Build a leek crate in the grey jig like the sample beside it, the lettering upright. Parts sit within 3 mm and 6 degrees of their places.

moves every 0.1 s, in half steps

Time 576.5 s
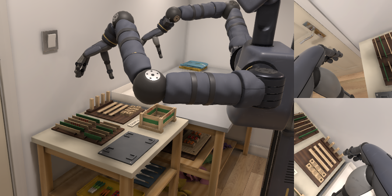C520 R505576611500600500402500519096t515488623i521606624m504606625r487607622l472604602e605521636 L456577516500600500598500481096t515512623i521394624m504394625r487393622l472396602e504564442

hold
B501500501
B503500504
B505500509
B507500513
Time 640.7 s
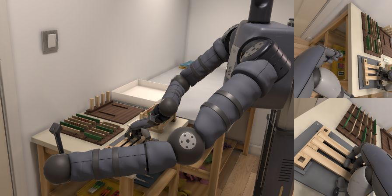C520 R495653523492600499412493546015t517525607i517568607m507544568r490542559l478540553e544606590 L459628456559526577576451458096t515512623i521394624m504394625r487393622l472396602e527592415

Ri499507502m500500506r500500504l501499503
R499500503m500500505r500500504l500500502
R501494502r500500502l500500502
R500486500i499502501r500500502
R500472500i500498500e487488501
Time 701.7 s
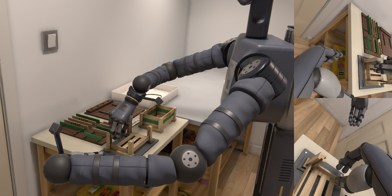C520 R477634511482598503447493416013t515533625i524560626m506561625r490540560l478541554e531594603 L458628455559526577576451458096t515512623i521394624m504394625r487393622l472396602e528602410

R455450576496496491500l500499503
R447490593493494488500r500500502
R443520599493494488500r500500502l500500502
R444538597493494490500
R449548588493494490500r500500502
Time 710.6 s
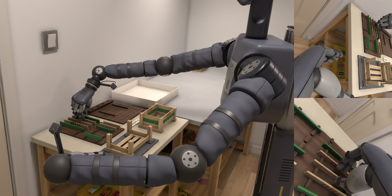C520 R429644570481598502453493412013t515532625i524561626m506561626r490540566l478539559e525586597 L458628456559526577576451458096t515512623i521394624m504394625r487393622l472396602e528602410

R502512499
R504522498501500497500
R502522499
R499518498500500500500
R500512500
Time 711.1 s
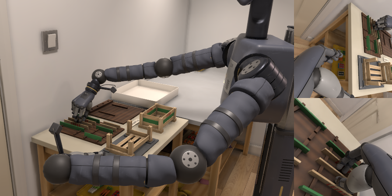C520 R430649570482598503453494412013t515532625i524561626m506561626r490540566l478539559e524588595 L458628456559526577576451458096t515512623i521394624m504394625r487393622l472396602e528602410

R500506500
hold
R500502500
Ri500500499
hold
Rt500506500i500494500m500496500
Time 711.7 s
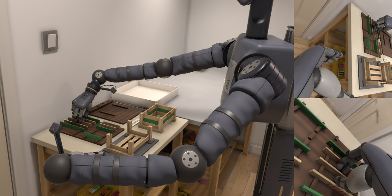C520 R430649570482598502453493412013t515532625i524561625m506560625r490540566l478539559e524588594 L458628456559526577576451458096t515512623i521394624m504394625r487393622l472396602e528602410

Rt500507499i500496500m500495499
Ri500495500m500495500
Rt500506500i500494500m500495500
Rt500501500
Ri500498499m500499499
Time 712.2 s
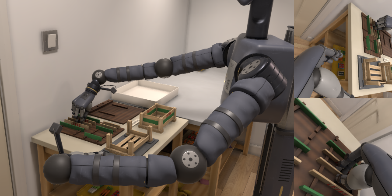C520 R430649570482598502453493412001t515538625i524554626m506554626r490540566l478539559e524588594 L458628456559526577576451458096t515512623i521394624m504394625r487393622l472396602e528602410

Rt501506497i499498498m500499498r500500499l501500499
Rt501511496i499498498m500498498r500500497l501500497
R500498500
R503482497500502500500t501508497i499496498r500500497
R506462493500506500500m500496499r500500497l501501498e513488540
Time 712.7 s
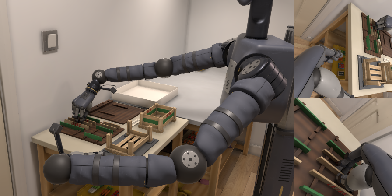C520 R430648569482598503452494412000t515540624i524555625m507555625r491540563l479539557e525588596 L458628456559526577576451458096t515512623i521394624m504394625r487393622l472396602e528602410

R518460486500518500500l501501498
R532468473500530500500i499496499r500500497l500501498
R541478465500536500500
R543478459500542500500r499500497l500500498
R545476454497544499500e522492534
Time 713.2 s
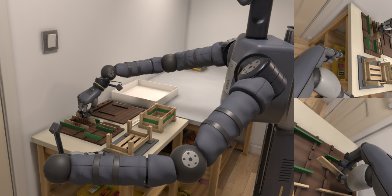C520 R438639563483598509430494428000t515539624i524554625m507554625r491540559l479540554e532585612 L458628456559526577576451458096t515512623i521394624m504394625r487393622l472396602e528602410

R550476450497548499500r500501498l500501498
R554478448499552498500
R555478446500556500500
R557478445500558500500r499501499l500501499
R557478445500560500500
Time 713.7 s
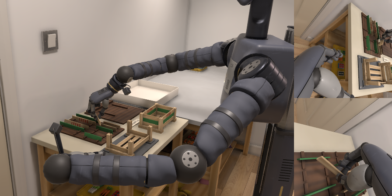C520 R453633549489598515405494469000t515539624i524554625m507554625r490541557l478541552e533587612 L458628456559526577576451458096t515512623i521394624m504394625r487393622l472396602e528602410

R557478445500560500500
R557480445500560500500r500502499
R557482447502560499500e466512423
R556486447501558497500e468512418
R553492451501552497500e473510418
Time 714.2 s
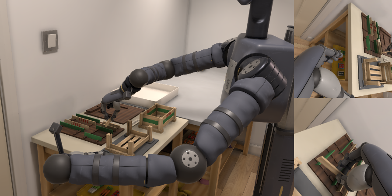C520 R468628535497598518403493523000t515539624i524554625m507554625r490543556l478542551e525591595 L458628456559526577576451458096t515512623i521394624m504394625r487393622l472396602e528602410

R545502458501544497500e477500433
R531512471501532497500e482490453
R517516484502518499500e489490474
Re495494489
hold
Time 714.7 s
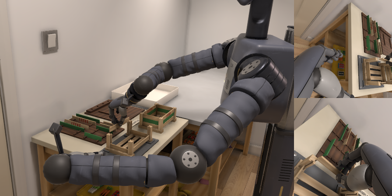C520 R476630528502598519412493547000t515539624i524554625m507554625r490543556l478542551e522590584 L458628456559526577576451458096t515512623i521394624m504394625r487393622l472396602e528602410

R500500500499500498500
hold
R500502500502500499500
R502506499506500499500e495492493
R502508499508498499500e492486492
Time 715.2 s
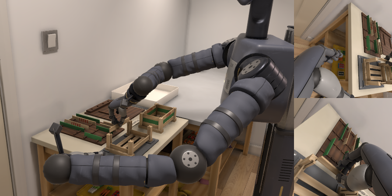C520 R476631528503598521412493546000t515539624i524554625m507554625r490543556l478542551e521590583 L458628456559526577576451458096t515512623i521394624m504394625r487393622l472396602e528602410

R502510499e495486498
R501514502e497494499
R501520502e501502502
R500528500
R500538500
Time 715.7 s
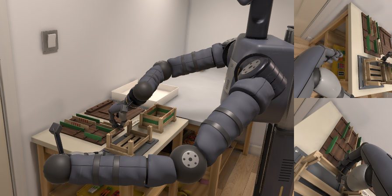C520 R476636528503597523411492546000t515539624i524554625m507554625r490543556l478542551e521589583 L458628456559526577576451458096t515512623i521394624m504394625r487393622l472396602e528602410

R500542500
R500540500
R502532499
R502524499
R500516500
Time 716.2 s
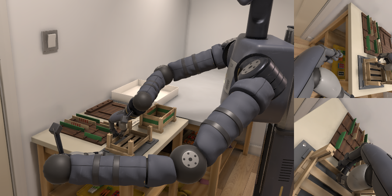C520 R476645528503597523411492546000t515539624i524554625m507554625r490543556l478542551e523594582 L458628456559526577576451458096t515512623i521394624m504394625r487393622l472396602e528602410

hold
hold
Rt502506498i499497499
R500500500499502498500t501502499i500499499m500499499
Rt500499500i500501500m500501500
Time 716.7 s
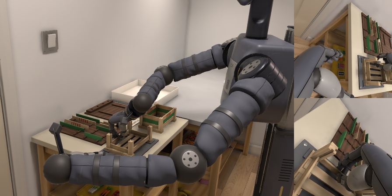C520 R476646528504597523412493546001t515539624i524555625m507554625r490543556l478542551e523594582 L458628456559526577576451458096t515512623i521394624m504394625r487393622l472396602e528602410

R500496500t500498500i500502500m500502500
R499476503500498500500t500497500i500503500m500503500
R495458509500494500500t500496500i500504500m500504500e492474517
R479464531500476500500t500497500i500504500m500505500r500499502l500499501e498464551
R460478554499456498500r500497503l501498505
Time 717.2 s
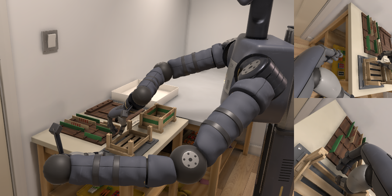C520 R474640530502597523408493539010t515535624i524559625m507559625r490543556l478542551e522589587 L458628455559526577576451458096t515512623i521394624m504394625r487393622l472396602e528602410

R452490569497446499500t500499500r500498506l500499503
R449494573497444499500r500499504l501498504
R449498573498442501500m499500500l501498503
R448500571498442501500r500500502e541472583
R450504570497442499500r500500502l500500502e538468571
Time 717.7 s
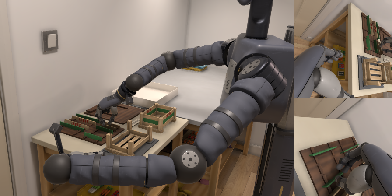C520 R460639549492598521401495488012t515534624i524560625m506561625r490540562l479538557e531582611 L458628456559526577576451458096t515512623i521394624m504394625r487393622l472396602e528602410

R449506573497442499500r500500502
R449506573497444499500r500500502l500500501
R452506569496444500500r500500502l500500502e514468527
R455504561496450500500r500500502e503470512
R459502555496460502500
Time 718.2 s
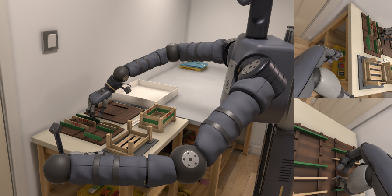C520 R447640567485598512419495441012t515534624i524560625m506561625r490540565l478539560e536573621 L458628456559526577576451458096t515512623i521394624m504394625r487393622l472396602e528602410

R463506551498462501500
R463508551498460501500
R463508549498458501500
R466512543498462501500e476546449
R473516534498470501500t500499500e473536444
